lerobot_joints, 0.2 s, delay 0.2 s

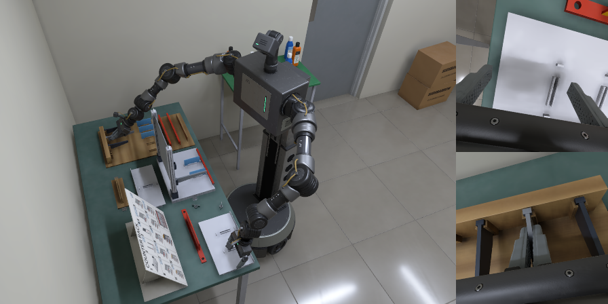R joints 68 48 -114 52 -3 -13 -64, 713 -585 896, 75 -20 -64, -26 -97 0, 5. L joints 86 50 -124 73 -37 8 -75, 599 458 907, 25 -15 -96, -26 -96 8, 110. Torso joints 861. Base. Camera 1158 1082 2428, -44 -55 -72, -80 60 3
{"right_j1.pos": 67.6, "right_j2.pos": 47.6, "right_j3.pos": -114.0, "right_j4.pos": 51.8, "right_j5.pos": -3.0, "right_j6.pos": -12.8, "right_j7.pos": -64.1, "right_grip.pos": 5, "left_j1.pos": 86.2, "left_j2.pos": 49.7, "left_j3.pos": -123.7, "left_j4.pos": 73.2, "left_j5.pos": -36.9, "left_j6.pos": 8.5, "left_j7.pos": -75.3, "left_grip.pos": 100, "t1.pos": 861.0, "forward.pos": 0.0, "left.pos": 0.0, "turn_left.pos": 0.0}

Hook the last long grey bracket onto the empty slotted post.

{"right_j1.pos": 74.8, "right_j2.pos": 51.8, "right_j3.pos": -116.3, "right_j4.pos": 60.5, "right_j5.pos": -7.1, "right_j6.pos": -15.6, "right_j7.pos": -63.5, "right_grip.pos": 0, "left_j1.pos": 86.4, "left_j2.pos": 49.7, "left_j3.pos": -123.7, "left_j4.pos": 73.4, "left_j5.pos": -37.1, "left_j6.pos": 8.5, "left_j7.pos": -75.3, "left_grip.pos": 100, "t1.pos": 859.8, "forward.pos": 0.2, "left.pos": 0.0, "turn_left.pos": 0.0}
